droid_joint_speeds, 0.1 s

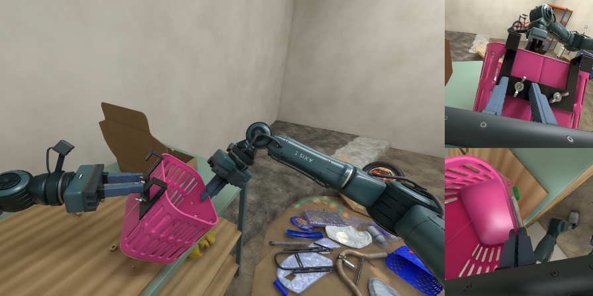R joints 71 31 -64 88 -73 77 -141, 480 -17 163, -16 68 -72, 15 -70 -70, 2. L joints 56 65 -58 107 145 -42 -67, 476 141 228, 24 -95 -20, -97 -25 5, 34. Torso joints 379. Base. Camera 120 -12 504, 87 -12 -48, -13 -99 0

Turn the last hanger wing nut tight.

[0.00, 0.00, 0.00, 0.00, 0.00, 0.00, 0.00, 1.00, 0.22, -0.01, -0.13, -0.03, -0.22, -0.11, 0.27, 0.69, 0.001, 0.000, 0.000, 0.00]
